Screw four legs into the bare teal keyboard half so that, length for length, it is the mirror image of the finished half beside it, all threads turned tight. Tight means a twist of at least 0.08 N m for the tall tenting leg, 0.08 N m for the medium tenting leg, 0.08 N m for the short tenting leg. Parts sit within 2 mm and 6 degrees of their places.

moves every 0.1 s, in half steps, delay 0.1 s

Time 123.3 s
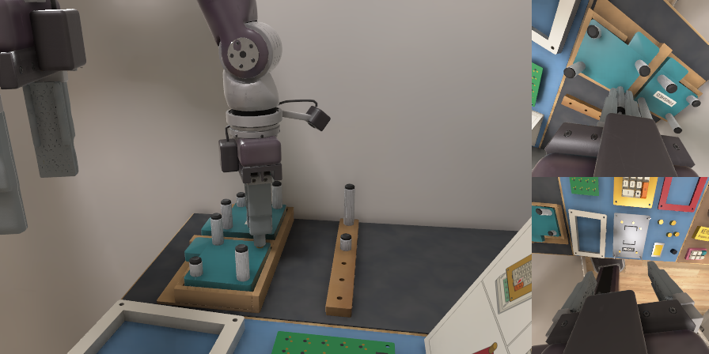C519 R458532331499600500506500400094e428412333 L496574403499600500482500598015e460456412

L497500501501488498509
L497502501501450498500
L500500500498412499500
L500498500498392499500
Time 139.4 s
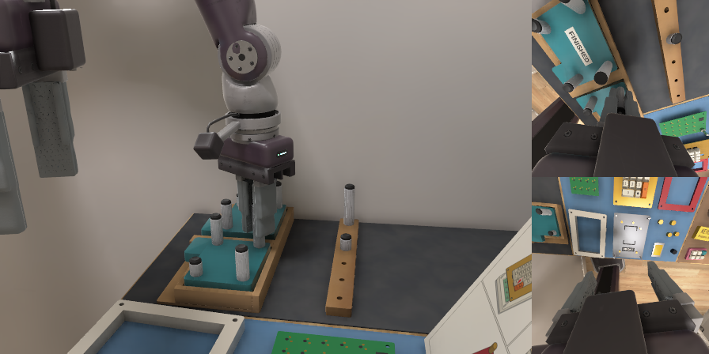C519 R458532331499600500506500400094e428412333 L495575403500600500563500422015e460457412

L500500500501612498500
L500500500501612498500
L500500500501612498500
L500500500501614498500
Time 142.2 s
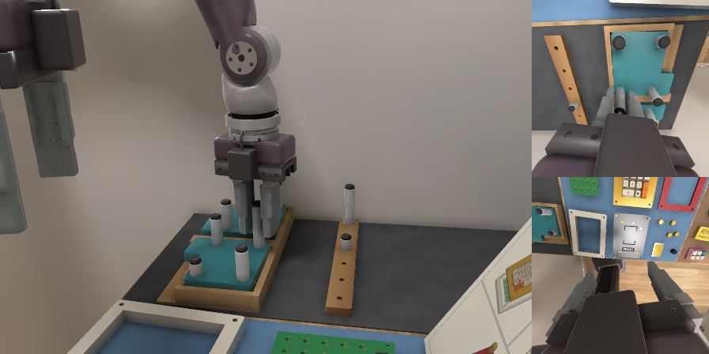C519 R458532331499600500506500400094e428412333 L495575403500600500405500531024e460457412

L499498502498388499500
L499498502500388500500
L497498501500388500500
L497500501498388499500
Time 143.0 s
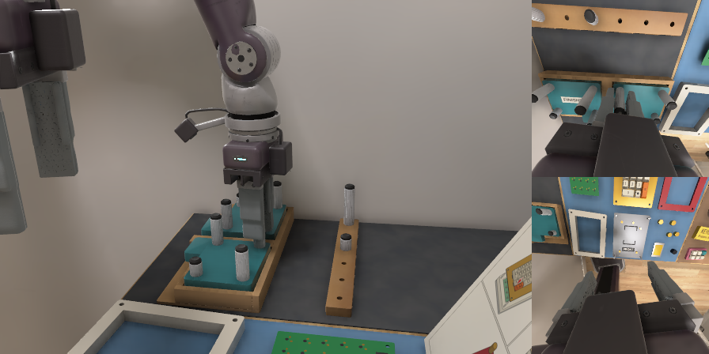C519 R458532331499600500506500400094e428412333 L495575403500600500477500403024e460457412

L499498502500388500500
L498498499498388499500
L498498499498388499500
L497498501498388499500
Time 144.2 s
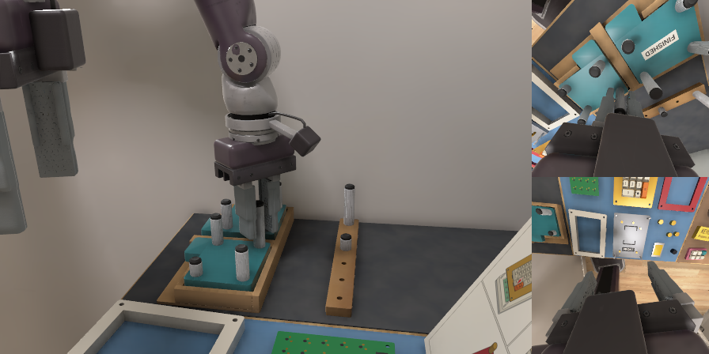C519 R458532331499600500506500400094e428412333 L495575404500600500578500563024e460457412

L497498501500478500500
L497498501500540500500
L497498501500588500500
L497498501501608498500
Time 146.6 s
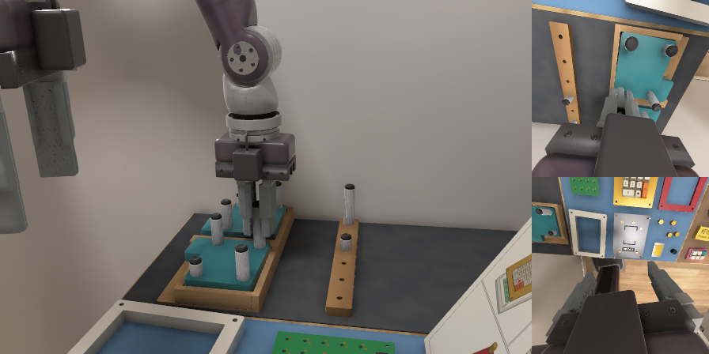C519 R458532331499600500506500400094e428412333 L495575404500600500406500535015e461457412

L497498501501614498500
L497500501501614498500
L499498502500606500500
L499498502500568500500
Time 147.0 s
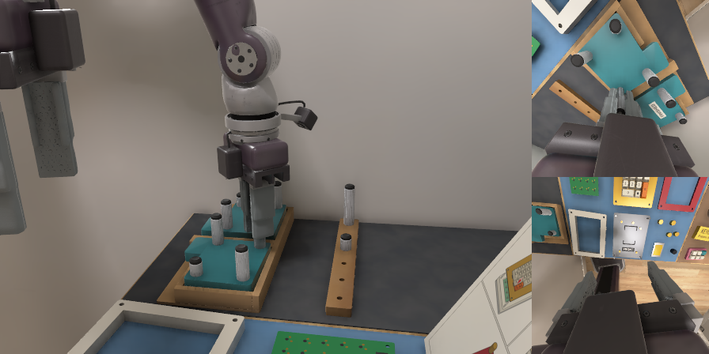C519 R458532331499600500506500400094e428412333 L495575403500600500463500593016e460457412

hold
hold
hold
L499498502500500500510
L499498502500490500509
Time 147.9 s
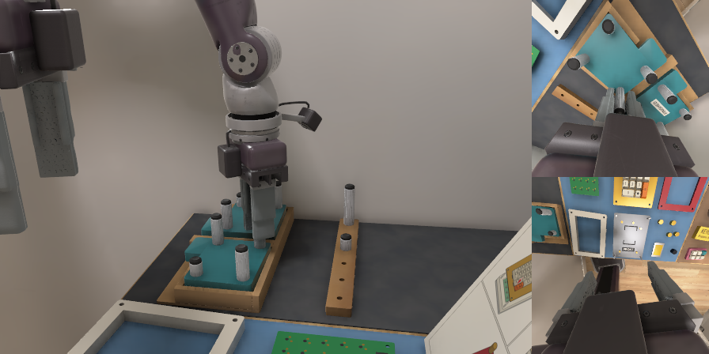C519 R458532331499600500506500400094e428412333 L495575404500600500454500589024e461457412

L497498501500406500500
L499498502500410500476
L499498502500442500500
hold
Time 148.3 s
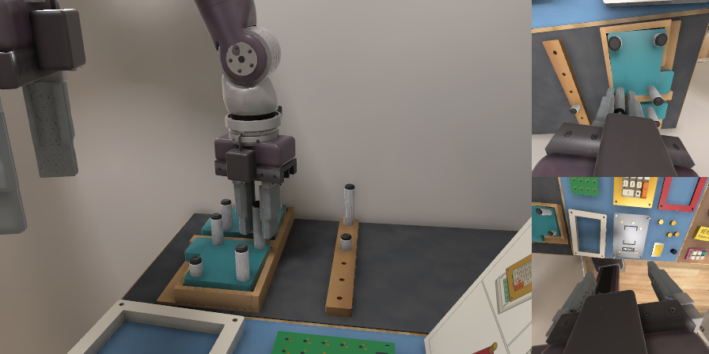C519 R458532331499600500506500400094e428412333 L495575403500600500408500539024e461457412

L497498501500522500500
L497498501500552500500
L497498501500566500500
L497498501500564500500
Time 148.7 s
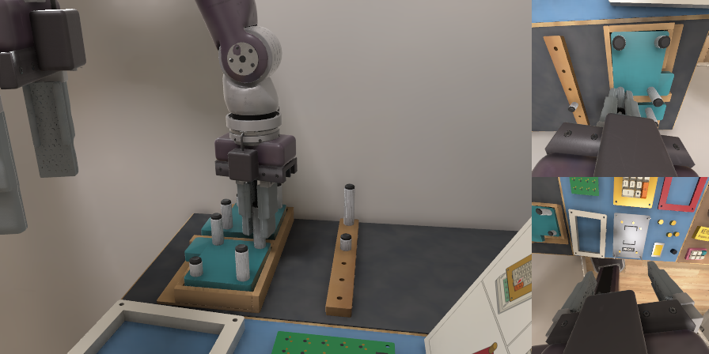C519 R458532331499600500506500400094e428412333 L495575404500600500411500546015e461457412

L497498501501540498500
hold
L497498501500504500500
hold
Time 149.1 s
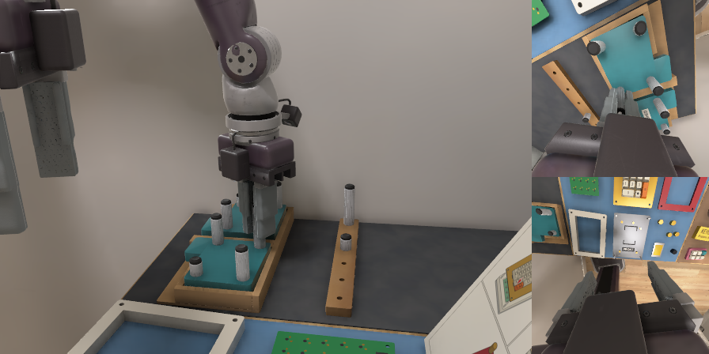C519 R458532331499600500506500400094e428412333 L495575404500600501429500571015e461457412

hold
L497498501500538500500
L497498501500570500500
L497498501500554500500
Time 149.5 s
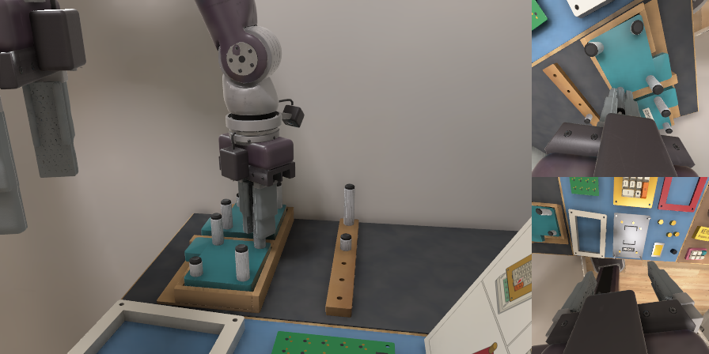C519 R458532331499600500506500400094e428412333 L495575403500600500438500578015e461457412

L497498501500522500500
hold
hold
L499498502500502500512
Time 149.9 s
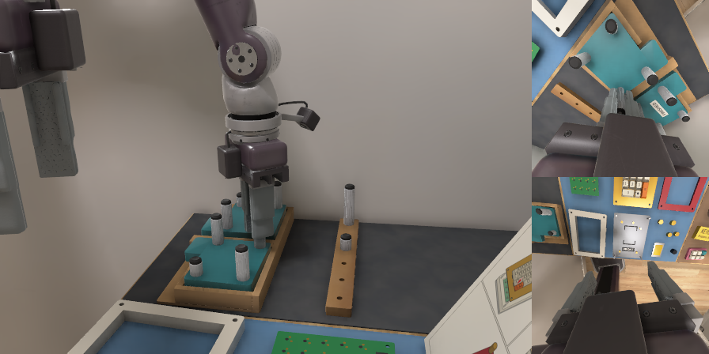C519 R458532331499600500506500400094e428412333 L495575403500600500458500591015e461457412

L499498502500504500500
L499498502500502500500
L497494501500498500500
L497476501
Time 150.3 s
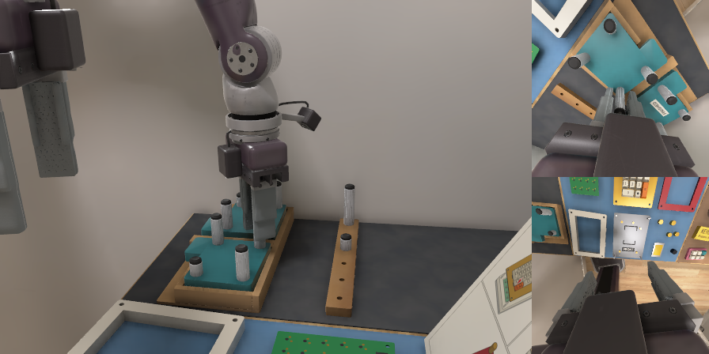C519 R458532331499600500506500400094e428412333 L495575404500600500460500591027e461457412

L497456501500496500500
L498442499498486499500
L496434500500474500500
L491434500500468500500
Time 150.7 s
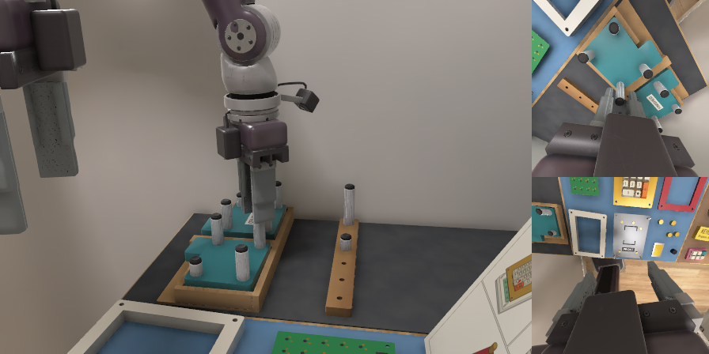C519 R458532331499600500506500400094e428412333 L495568403500600500455500589027e458450412

L483438497500466500525
L466450495500466500500
L449462492500468500540
L439474491499468502527
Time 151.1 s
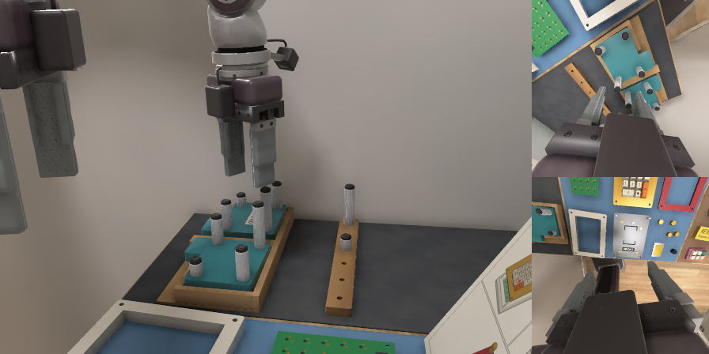C519 R458532331499600500506500400094e428412333 L492555403501600500434500575052e452439413

L437484490499470502516
L448490491499476502500
L460494494499482502500
L477496496500490500500
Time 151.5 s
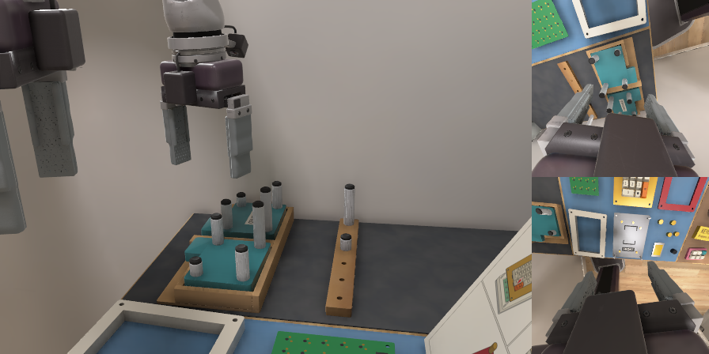C519 R458532331499600500506500400094e428412333 L480551401501600500420501560094e445432412

hold
hold
hold
hold
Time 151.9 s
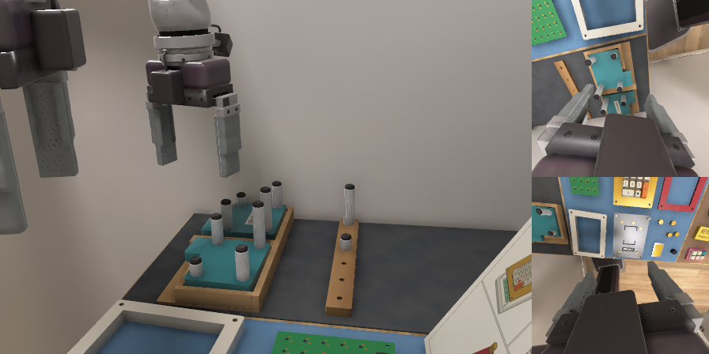C519 R458532331499600500506500400094e428412333 L477550400501600500417501556094e444431411

hold
hold
hold
hold
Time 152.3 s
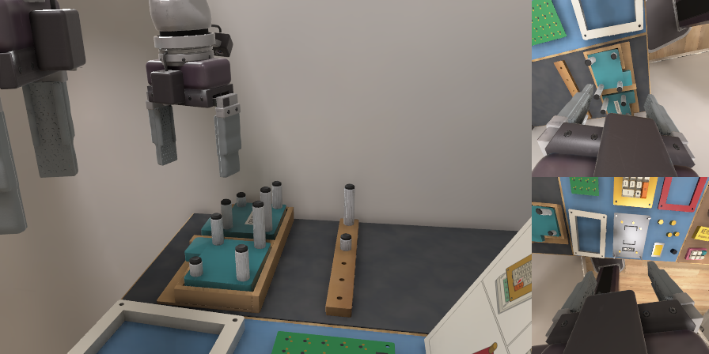C519 R458532331499600500506500400094e428412333 L477550400501600500417500556094e444431411

hold
hold
hold
hold
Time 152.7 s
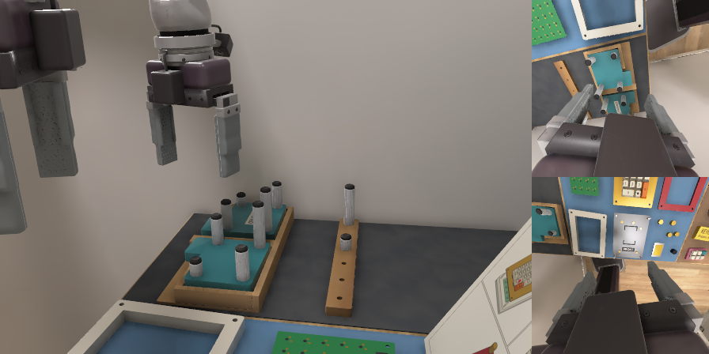C519 R458532331499600500506500400094e428412333 L477550400500600500417500556094e444431411

done
